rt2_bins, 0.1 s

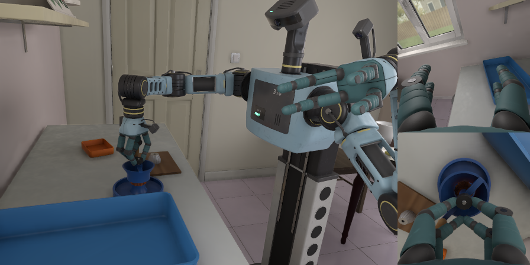R 546 -90 125, -1 0 -100, 84 54 0, 19, tips 19 -17 130, 19 19 131, -19 4 126, -19 -6 127. L 414 439 423, 97 0 -22, -6 -96 -26, 112, tips 19 66 131, 19 -66 131, -19 -66 131, -19 66 131. Base. Camera 757 735 495, -44 -84 -31, -90 44 7

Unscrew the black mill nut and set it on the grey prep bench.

0 129 131 128 128 128 169 246 128 128 128 128 129 129 128 129 128 128 128 128 128 128 128 128 128 128 0 128 128 128 128 128 128 128 128 128 128 128 128 128 128 128
